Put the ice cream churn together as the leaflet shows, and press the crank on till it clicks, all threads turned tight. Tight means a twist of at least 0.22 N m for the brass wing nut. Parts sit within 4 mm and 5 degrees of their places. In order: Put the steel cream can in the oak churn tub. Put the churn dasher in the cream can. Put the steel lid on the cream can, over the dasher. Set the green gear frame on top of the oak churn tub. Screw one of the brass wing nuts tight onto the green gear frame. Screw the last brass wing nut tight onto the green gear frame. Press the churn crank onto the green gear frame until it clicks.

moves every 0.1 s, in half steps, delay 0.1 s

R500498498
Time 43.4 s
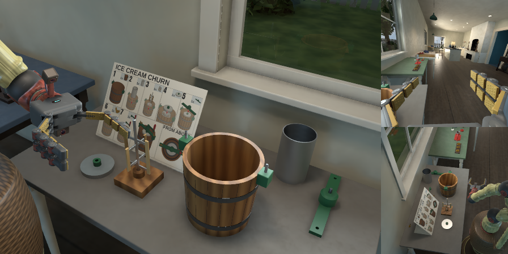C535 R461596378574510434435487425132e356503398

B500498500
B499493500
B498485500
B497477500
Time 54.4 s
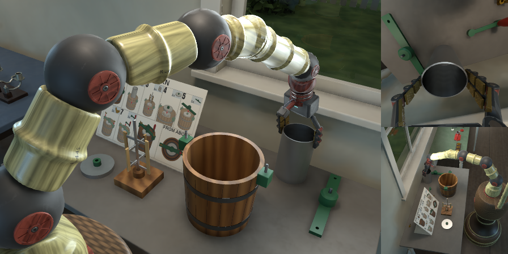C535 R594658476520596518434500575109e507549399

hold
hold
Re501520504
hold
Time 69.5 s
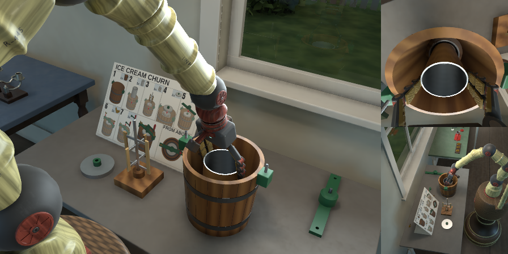C535 R528653432521595522428500570109e462512364

hold
R500496498
hold
hold
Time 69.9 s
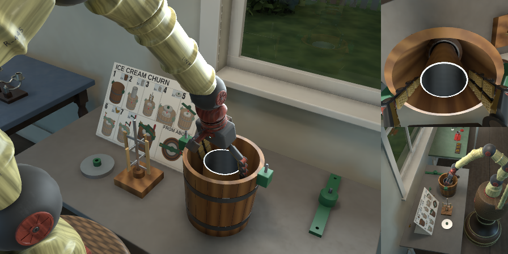C535 R528652432521595522428500570126e462512364

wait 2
R500472498
R500444498500500500460
R500412498502500500460
R494400497500500500460
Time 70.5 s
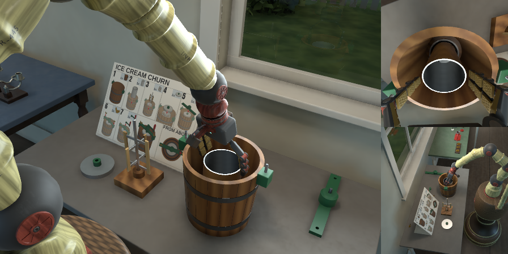C535 R528647432521595522428500570126e460510361

R471404508500496500500
R444420520498492500500
R419448527498490500460
R404470533500488500460
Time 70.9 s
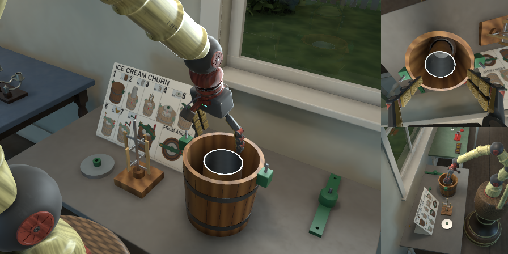C535 R522629434521595522427500568113e451503353

R396484536500486502460
R394486536500486502460
R394486535500486502460
R396486534500484502460
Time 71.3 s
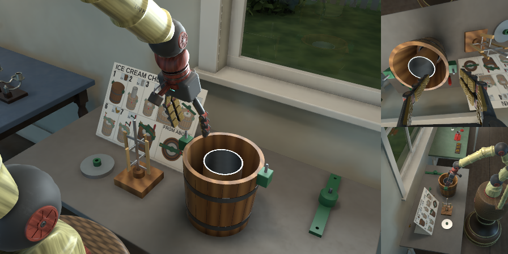C535 R499624443519595524420501560081e443501348

R396486534500484502462
R396486536500486502500
R396486536502486502500
R400488536502486502500
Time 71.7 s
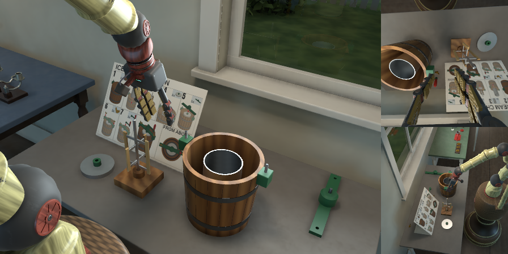C535 R480622449517595525415502553053e441500347

R417496529500488502500
R437506525500490502500
R462520519
R484528514503496504500
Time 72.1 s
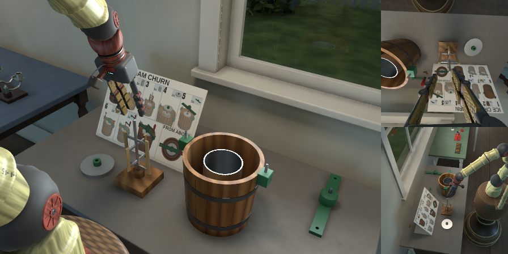C535 R462621456516595527411502545040e440500349

R497520506
R500506502
hold
R499496496500500500500
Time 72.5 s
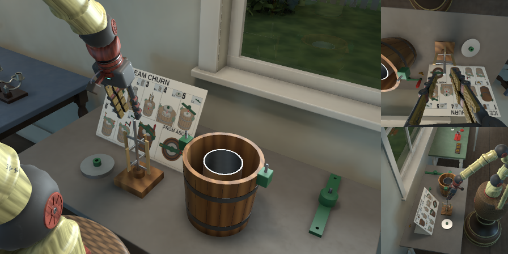C535 R460625458514595528410500544040e440501352

hold
hold
hold
hold
hold
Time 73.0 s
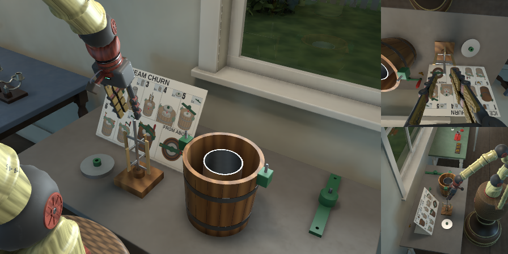C535 R460625458514595528410500544040e440501352

hold
hold
hold
R501496496
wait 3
R503514504500500500490
R507532509
R510548513
